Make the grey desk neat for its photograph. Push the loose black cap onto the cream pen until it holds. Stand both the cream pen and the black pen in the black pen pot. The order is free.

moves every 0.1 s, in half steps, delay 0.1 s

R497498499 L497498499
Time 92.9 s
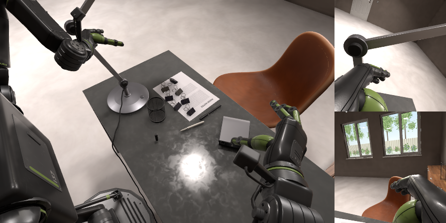C552 R542592311481560578578460549096t515488623i521606624m504606625r487607622l472604602e499623215 L440594411561547564573500432096t515512623i521394624m504394625r487393622l472396602e377539399

Rm500498500
Ri498500500m500481499r500489501l500498501
Ri496500500m500456485r500458494l502476507
Ri495500500m502444462r502436467l506446496
Rm502458456r503448447l507438468
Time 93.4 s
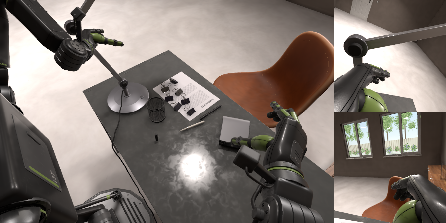C552 R542592311481560578578461549086t515488623i518605624m504573618r487578620l473590608e499623215 L440594411560547564573500432096t515512623i521394624m504394625r487393622l472396602e377539399

Ri498500500m502482468r502476456l504462454
Rm501496486l502488462
Rm500499494l500500484
Rm500500496r500501495l501500495
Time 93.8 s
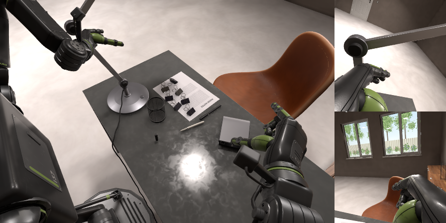C552 R542592311481560578578461549072t515488623i516605624m506544578r490540571l478539563e499623215 L440594411560547564573500432096t515512623i521394624m504394625r487393622l472396602e377539399

Rm500500497r500500498 Lm500502500
Rr500500498 Li498500500m500519499r500511501l500502501
Rr500500498l500500499 Li496500500m500544485r500542494l502524507
Rr500500498 Li495500500m501555462r502564467l506554496
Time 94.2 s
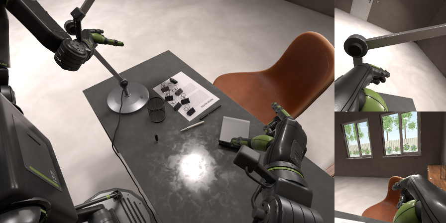C552 R542592311481560578578461549072t515488623i516605624m506544575r490540568l479539560e499623215 L440594411560547564573500432096t515512623i520394624m504405625r487400622l472397603e377539399

Lm502542456r503552448l507562468
Li498500500m502519468l504538454
Lm501504487l502512463
Lm501501494l500499483
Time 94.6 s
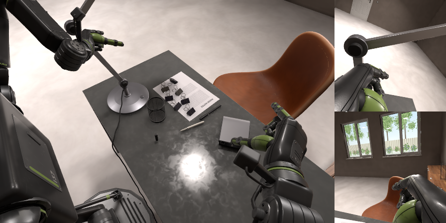C552 R542592311481560578578461549072t515488623i516605624m506544575r490540566l479539559e499623215 L440594411560547564573500432071t515512623i516396624m506456580r490461572l478462570e377539399

Rt500501500i500499500 Lt500499500i500501500m500500495r500499495
R488492508498502510500t500512501i500489501 Lt500488501i500511501
R475486517497504526500i500488501 Lt500486501i500512501m500500498
R461478525497506541500t500513499i499485495 Lt500486499i499515495
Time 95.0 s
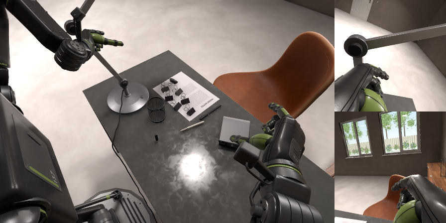C552 R540591312479559578580465549062t515494624i516598625m506544575r490540566l479539559e500623215 L440594411560547564573500432062t515506624i516402625m506456574r490460567l478461560e377539399

R450474530496508551500t500511494i499486488 Lt500489493i500514488
R443474534494512556500t500513486i500486483 Lt500487485i500514483
R442474537491516560500t501512485i502489488 Lt500490485i501511488
R440478537491518560500t501511488i502490494 Lt501489489i501510494
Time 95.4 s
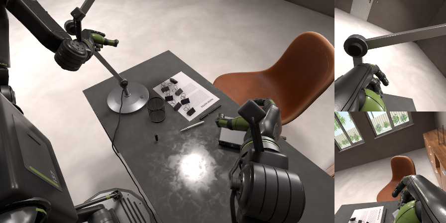C552 R529586319463550578590501543035t515511615i515579611m506544575r490540566l479539559e504618221 L440594411560547564573500432034t516488614i516421611m506456574r490460566l478461560e377539399

R439484536493520559500t501512494i501491499 Lt501491496i500503500
R437494535492524557500t500508497i500495498m500500499r500500499 Lt501494497i501503498m500500499r500500498l501500499
R439502534492526557500t500504499i500497500r500501500 Lt501496499i501504500m499500500r500500499
R439512536492526557500 Lm500500501
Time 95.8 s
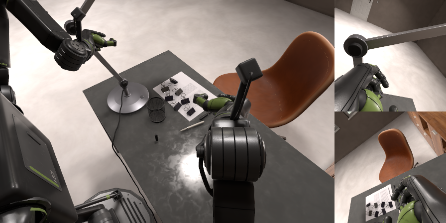C552 R515584329456535583585548524018t516524606i517569607m506544574r490540566l479539559e510612232 L440594411560547564573500432020t517478606i517429607m506456574r490460565l479461559e377539399

R440522533493528554500e506510546 Lt500499500m500500501r500500501
R443532529493530554500t501501500m500500501 Lt500498500i500501500
R449542527493532554500t501505499i501493498m500500499r500500498l500501499 Lt500495499i501506498m500500498r500500499l500500499
R454550524493532554500t500502500i500499500m500500501r500499500l500501500 L511506490498502501500t500499500i500501500m500500499r499500500l500500501
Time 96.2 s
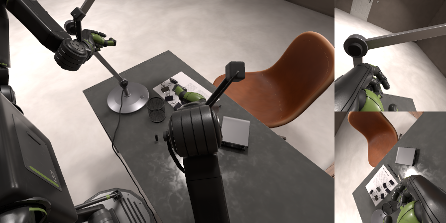C552 R503590336463523590561579505016t517525606i517567608m506544574r490541566l478539559e510615241 L440594411560547564573500432016t517475606i518432608m506456574r490460566l479461559e377539399

R457556521495534554500t500503499i501496498m500500499r500500499l500500499 L532518478496504506500i499499500m500500501
R462560518495534554500t500499501i500503501m500500501r500500501l501500501 L554530465494506510500i499497501m500500501r500500501l500500501
R468562516496536551500 L570538456493508512500
R468562513496536551500i499503501 L576542450491510513500
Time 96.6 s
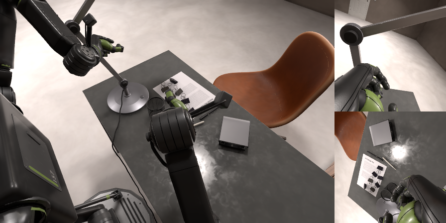C552 R496602340477516596530595491013t517527606i518566607m506544574r490540566l479539559e509621244 L449599406560552561571501429016t517475606i517432608m506456574r490460566l479461560e386539397

R467562514496536553500 L578544449491512513500
R467562514496536553500 L576544450489512514500t500499500e585516468
R467562514497534550500e464560513 L576544450489510514500
R468564516498534552500 L577546452491510513500
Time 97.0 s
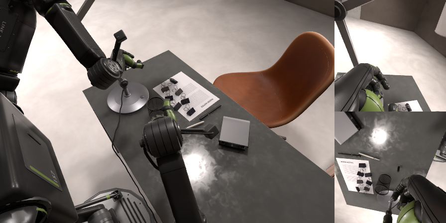C552 R490616344498514599489598485015t517526607i517568608m506544574r490540566l479539560e503631247 L466610395558563552565503424016t517475606i517432608m506456574r490460566l479461560e406542391

R468564516498536552500 L578550454491512513500
R468562516498534552500 L576552459490512511500
R467562518499534554500 L575558462488510512500
R468562517499532554500 L574564469489510514500
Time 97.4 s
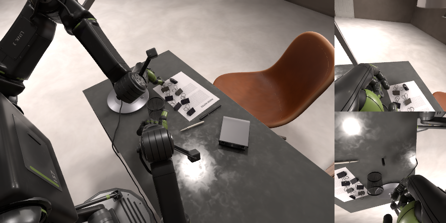C552 R485630347517519597449586492015t517526607i517568608m506544574r490540566l479539560e494644249 L483622385555572543559503419015t517474606i517432608m506456574r490460566l479461560e422550385

R468562517499530554500 L570568475491512513500
R470562516500530555500 L567572482491512513500e548576488
R471562518500528555500 L564576490491512513500e542582491
R472564520500526555500 L561582498491510513500e536590492
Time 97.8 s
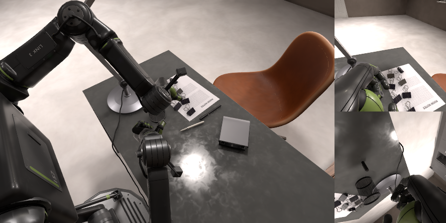C552 R479645351529529591419558508015t517526607i517568608m506544574r490540566l479539560e481656249 L499638380549581533552503415015t517474606i517432608m506456574r490460566l479461560e434563380

R474562519500524555500 L556584502491510513500e528594493
R477560517498522556500 L553586504491512513500e520600495
R480558518499518554500 L552586506490512511500e517606490
R484558519499514545500 L545588507492510511500e511612481
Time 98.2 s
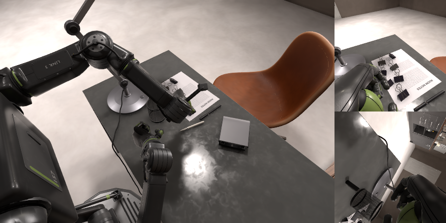C552 R474659355529543585405520523015t517526607i517568608m506544574r490540566l479539560e466664248 L511657379542588523545502411015t517474606i517432608m506456574r490460566l479461560e441583377

R488556517498510532500e480506496 L539584508492510511500e508606470
R493538512498506519500e505494491 L529572506494508510500e503588465
L518564505e501574464
L506542504501502502500e498548477
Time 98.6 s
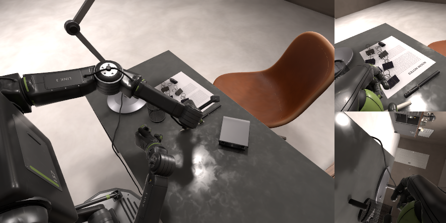C552 R472670358525550583404500529015t517526607i517568608m506544574r490540566l479539560e460666247 L519675380536592515540500408015t517474606i517432608m506456574r490460566l479461560e443605371

R497498499 L499516503500502500500
hold
hold
hold
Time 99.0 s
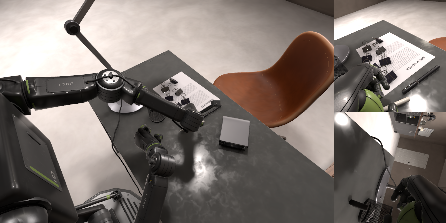C552 R472670358525550583404500529015t517526607i517568608m506544574r490540566l479539560e461666247 L520679380536592515539500408015t517474606i517432608m506456574r490460566l479461560e443611368

hold
hold
R497496499 L498496501
hold
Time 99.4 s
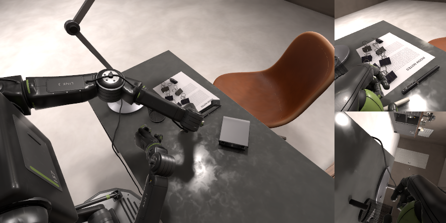C552 R472670358525550583404500529015t517526607i517568608m506544574r490540566l479539560e461666247 L520679380536592515539500408015t517474606i517432608m506456574r490460566l479461560e443611369

hold
R499500503
R500514509 L499514503e498518492
R501530517 L498532505e497534484
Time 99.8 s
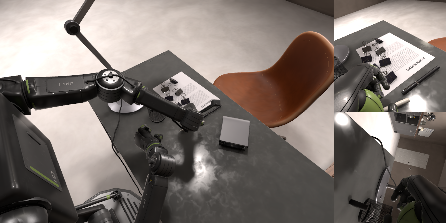C552 R472670358525550583404500529015t517526607i517568608m506544574r490540566l479539560e461666247 L520679381536592515539500408015t517474606i517432608m506456574r490460566l479461560e443611369

R503540521 L497542504
R504538522e509496509 L499538503
R504532518e521494503 L498534501
R504526513e517494503 L498526501
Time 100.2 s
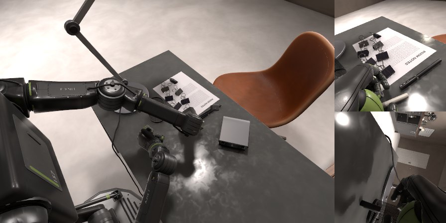C552 R473679362525550583404500529015t517526607i517568608m506544574r490540566l479539560e461666249 L520688381536592515539500408015t517474606i517432608m506456574r490460566l479461560e442617364

R501520511 L497520499
R500516509 L497516499
R499514507 L497516499
R501510506 L497512499
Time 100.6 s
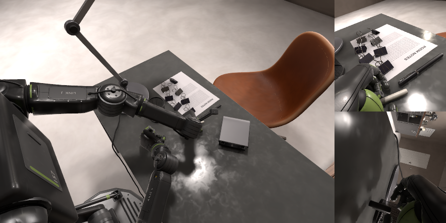C552 R474683365526550583404500529015t517526607i517568608m506544574r490540566l479539560e463665250 L520693381536592515539500408015t517474606i517432608m506456574r490460566l479461560e443620361

R500504504 L498504501
hold
Lt500501501
hold
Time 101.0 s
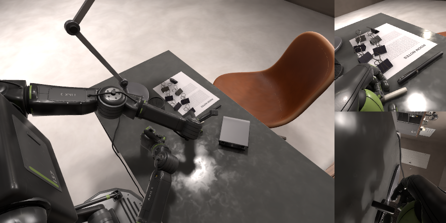C552 R474685365526550583404500530015t517526607i517568608m506544574r490540566l479539560e462665251 L520693381536592515539500408015t517474606i517432608m506456574r490460566l479461560e443621359

hold
R499500498
R500500496t501505500i501495500 Lt501496501i501505500
hold
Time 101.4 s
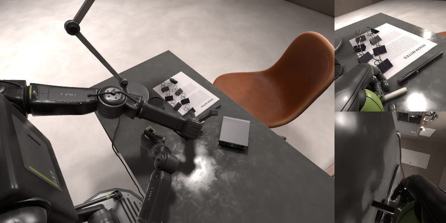C552 R474685365526550583404500530015t517526607i517568608m506544574r490540566l479539560e462665251 L520693381536592515539500408015t517474606i517432608m506456574r490460566l479461560e443621359

Li501505500
R498500501t500502500i501495500 Lt500497500i500505500
Ri500495500 Li500505500
Rt499501500i500495500 Lt499498500i500505500
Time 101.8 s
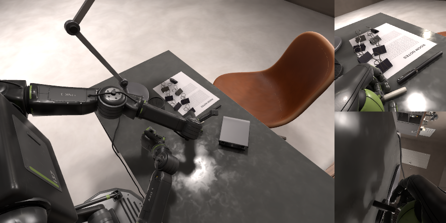C552 R475685365526550583404500530007t518531607i518562608m506544574r490540566l479539560e462665251 L520693381536592515539500408008t518470606i518438608m506456574r490460566l479461560e443621359

Rt500503500i500495500 Lt499497500i500505500
Rt500504500i501495500 Lt499496500i500505500
Rt500504500i501495500 Lt500496500i501505500
Rt500503500i501495500 Lt500496500i501505500
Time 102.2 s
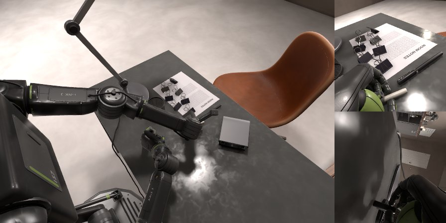C552 R475685365526550583404500530001t518534607i519556608m506544574r490540566l479539560e462665251 L520693381536592515539500408002t518467606i519444608m506457574r490460566l479461560e443621359

Rt500500499i500498499 Lt500500499i500501499
Rt501504496i501495496m500500497r500500498l500500498 Lt500496498i501504497m500500498r500500498l500500498
Rt501508495i501492494r500500497 Lt500493496i501507495m500500497r500500497
Rt501509495m500500497l501500497 Lt500491496m500500497l501500497
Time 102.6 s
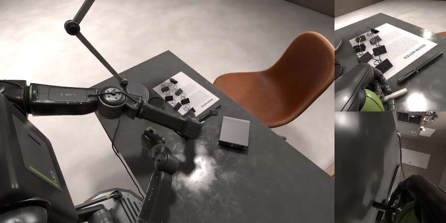C552 R475685365526550583404500530001t518534606i519555608m506544573r490540565l479539559e462665251 L520694381536592515539500408000t518466606i519446607m506456573r490460565l479461559e443621359

Rt501509496m500500497r500500497 Li501509496m500500497r500500497l501499497
Rt500506497i501494497m500500497r500500497l501500498 Lt501492497m500500497r500500497
Rt500504498i501495498m500500497l500500498 Lm500500497r500500497l501500498
Rm500500497r500500497l500500498 Lm500500497r500500497l500500498
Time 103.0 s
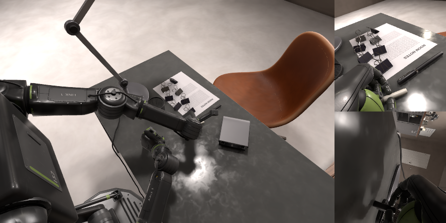C552 R475685365526550583404500530000t518534606i519555608m506544569r490540562l479540556e462665251 L520694382536592515539500408000t518465606i519446608m506456569r490460561l479460555e443621359

Ri501495497m500500497l500500498
R497496499m500500497r500501497l500501498 Lm500500497r500499497l500500498
R497490499502498499500 L496496500
R498484496501498497500m500501498l500501498 L497492499m500500497r500499498l500499498
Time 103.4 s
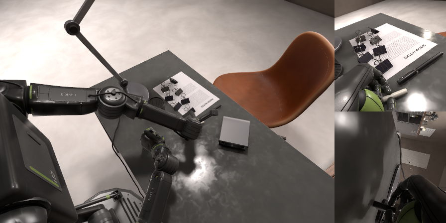C552 R474685365525550583404500529000t518534607i519555608m506544565r490541559l479540553e462665250 L520693381536592515539500408000t518465606i519446608m506456566r490460559l479460553e443621359

R500476496 L497486499t500493497i501507496r499499498
R498472492502498495500r500501499l500501499 L496482497t500496498i501504497m500499498
R499468485508494485500 L496478497499500498500i501504498r499499499l500499499
R500470476512488474500 L497474493494498496500r500498500
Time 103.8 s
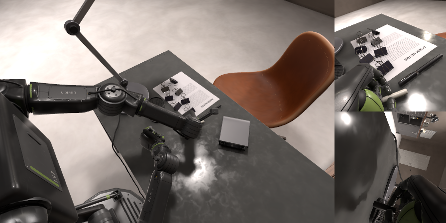C552 R475680363526548584404503528001t518534607i519555608m506545564r490541558l478541552e464665249 L520691381536592515539500408000t518465606i519446608m507456563r490459556l478459552e443620361

R498474468514486469500 L495472489488494494500t500497499
R498478463516486468500 L495468485485492492500r500499500
R501482460516486468500 L491470477482490491500
R503488459516486468500 L492472473481490489500
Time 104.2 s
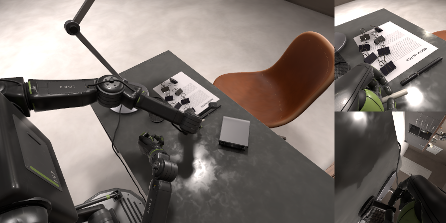C552 R475674357526532591404522519001t518534607i519555608m506545564r490542557l478541552e466664241 L520685378540591509543490410000t518465606i519446608m507455563r490457556l478458551e442616367

R503490459514486469500 L492474469480490490500
R502490457514488469500 L491478467480488490500
R500492458516488468500 L490482465480488490500
R500494458516486468500 L490484465479490488500
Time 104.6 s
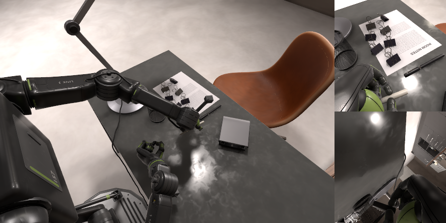C552 R476671347523517596411543514001t518534607i519555608m506545564r490542557l478541552e467661230 L518680371547588499549473417000t518466606i519446608m507455563r490457556l478458551e439614373

R503494459514486469500 L490484465479490488500
R503492459514486469500 L491486462480488490500
R503492459516486468500 L491486462480488490500
R503492459516486468500 L489486463480490490500
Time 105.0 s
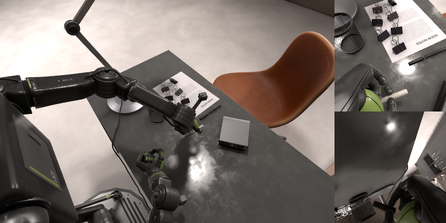C552 R476669338514501599422561510001t518534607i519555608m506545564r490542557l478541552e467657219 L517677362555583491553457427000t518466606i519446608m507455563r490457556l478458551e437615377

R503492459514486469500 L489486463479490488500
R503492459514486469500 L489486463479490488500
R503492459516486468500e488482461 L489486463480490490500
R503492459516486468500 L487488464480488490500
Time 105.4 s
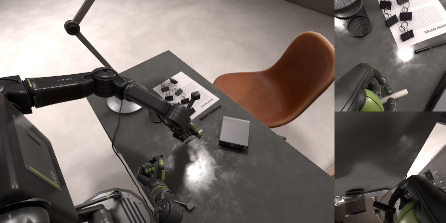C552 R477668329502489599437577510001t518534607i519555608m506545564r490542557l478541552e467652209 L516674354562576483554442438000t518466606i519446608m507455563r490457556l478458551e434617380

R503492459516486468500 L487488464480488490500
R506492462514488469500 L486488467481490489500e483524506
R507492463514488469500 L484490470482492491500
R509492467513488472500 L483492475485492492500
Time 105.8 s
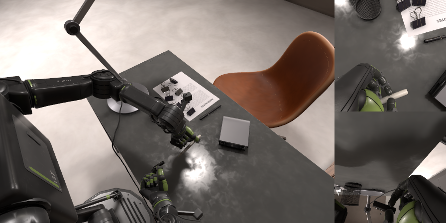C552 R478666320489479597455588514001t518534607i519555608m506545564r490542557l478541552e465648202 L513671346570568478554430452000t518466606i519446608m507455563r490457556l478458551e431621382

R518492478511490477500 L483494475490496494500
R526494490509492482500 L482494476494498496500
R519496498506496488500 L486496485
hold
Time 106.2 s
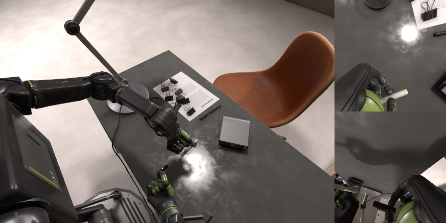C552 R482664316478474594468593518001t518534607i519555608m506545564r490542557l478541552e464646199 L510670340573564476552425459000t518466606i519446608m507455563r490457556l478458551e429624383

R498498501500500500500
hold
R498498501 L496496500t501496498m500500501
R507504505502500499500 L491494495495502504500
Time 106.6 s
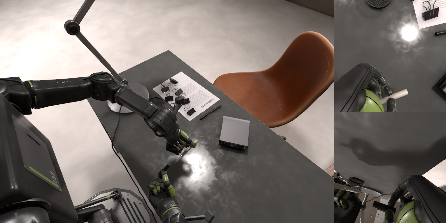C552 R482664316478474594469593518001t518534607i519555608m506545564r490542557l478541552e464646199 L510670340573564476552425459000t518466606i519446608m507455563r490457556l478458551e429624383

R513512509503498496500 L485494492492502506500
R508510507 L488496493494502505500
hold
L497496499
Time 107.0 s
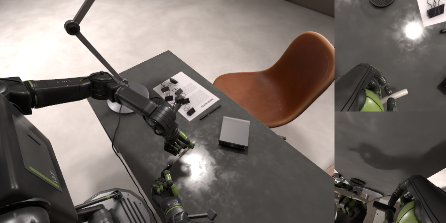C552 R485666317477473593470593519001t518534607i519555608m506545564r490542557l478541552e465648202 L508670339570566472555426461000t518465606i519446608m506455564r490457556l478458551e428624383

hold
R498496501
R502496504
R505498506
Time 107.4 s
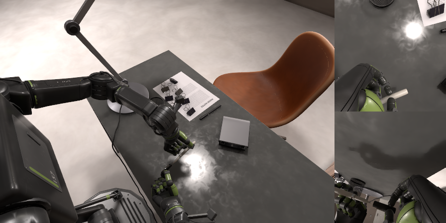C552 R485666317477473594470593519001t518534607i519555608m506545564r490542557l478541552e465647202 L508670339570566472555426461000t518465606i519446608m506455564r490457556l478458551e428624383

R508498507
R508498507
R505498506
R503498507
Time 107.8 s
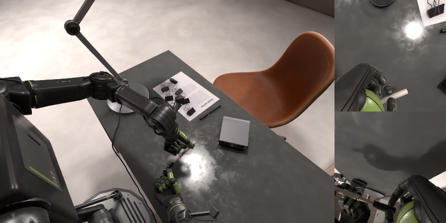C552 R487666319477473593470593519001t518534607i519555608m506545564r490542557l478541552e466648204 L508670339570566472555426461000t518465606i519446608m506455564r490457556l478458551e428624383

Rt500504499i501494496r499501499
R499498503
hold
hold
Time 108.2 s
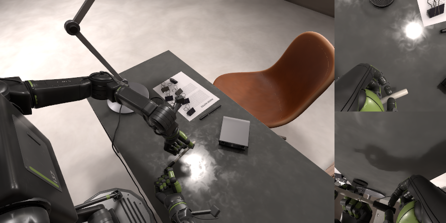C552 R487666320477473594470593519001t517534607i519555608m506545564r490543557l478542552e467649204 L508670339570566472555426461000t518465606i519446608m506455564r490457556l478458551e428624383

R502498504
R506498508498498501500
R508500512
R509500514500500500500
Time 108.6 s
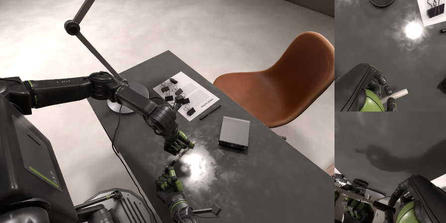C552 R489666321476474593469593518001t517534607i519555608m506545564r490543557l478542552e468649206 L508670339570566472555426461000t518465606i519446608m506455564r490457556l478458551e428624383

R509498514
R510498511
hold
R499498503
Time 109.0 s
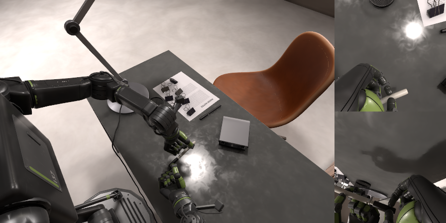C552 R491667323476473593470593519001t517534607i519555608m506545564r490543557l478542552e469650208 L508670339570566472555426461000t518465606i519446608m506455564r490457556l478458551e428624383

hold
hold
R501498502t500505497 Lt501495498
R503500505t501508496i502492495 Lt502493497i501506496
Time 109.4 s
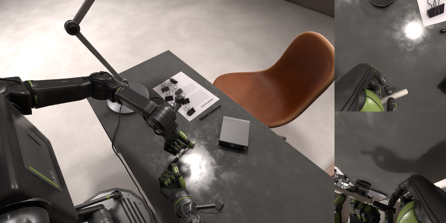C552 R491667323476473593469593519001t517534607i519555608m506545564r490543557l478542552e469650209 L508670339570566472555426461000t518465606i519446608m506455564r490457556l478458551e428624383

R503500507m500500499 Li501507495m500500499
R503498507i502491494l500500499 Lt501491496i501508495
R505498506
R505498506t501510495i501489493 Lt501490495i502510494
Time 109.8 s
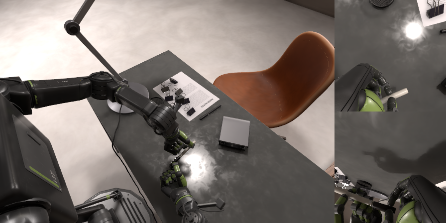C552 R492667325476473593469593519001t517534607i520555608m506545563r490543556l478542551e470651210 L508670339570566473555426461000t519465606i519446608m507455563r490457556l478458551e428624383

R506498508t501512494i501488492 Lt501488494i503511493
R507498510t502514493i502487491 Lt501487493i503513492r500500499
R507498510t503515492i502485490 Lt501485491i503514490
R507498510t504517491i502484489 Lt501483490i504516489
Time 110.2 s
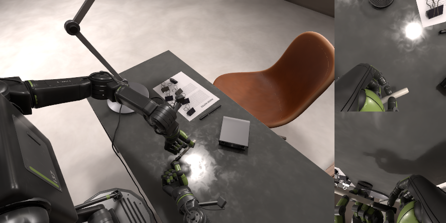C552 R493667325476473593469593519001t515534607i519555608m506545563r490543556l478542551e471651211 L508670340570566473555426461000t520465607i519446609m507455563r490457556l478458551e428624383

Rt505518490i504483488r500501499 Li504516488
hold
hold
R497496499
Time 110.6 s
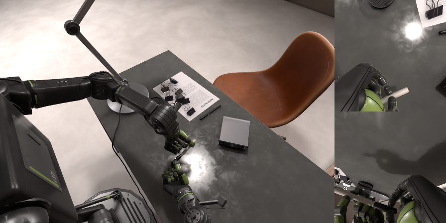C552 R493667326476473593469593519001t515534607i519555608m506545563r490543556l478542551e471651212 L509670340570566473555426461000t520464607i519446609m507455563r490457556l478458551e428624384

R493494495
R489496490
R486496489
hold
